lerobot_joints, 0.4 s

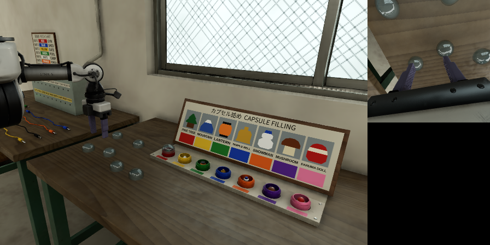R joints -92 90 91 118 -90 -89 -27, 604 237 80, 1 0 -100, 2 -100 0, 62. Torso joints 648. Base. Camera 137 -526 416, 75 58 -33, 62 -79 2
{"j1.pos": -91.9, "j2.pos": 90.3, "j3.pos": 91.0, "j4.pos": 117.7, "j5.pos": -89.6, "j6.pos": -88.7, "j7.pos": -26.9, "grip.pos": 57, "t1.pos": 648.1, "forward.pos": 0.0, "left.pos": 0.0, "turn_left.pos": 0.0}

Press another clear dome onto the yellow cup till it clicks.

{"j1.pos": -97.9, "j2.pos": 90.2, "j3.pos": 92.3, "j4.pos": 116.3, "j5.pos": -88.8, "j6.pos": -87.7, "j7.pos": -19.5, "grip.pos": 57, "t1.pos": 644.8, "forward.pos": 0.1, "left.pos": 0.0, "turn_left.pos": 0.0}
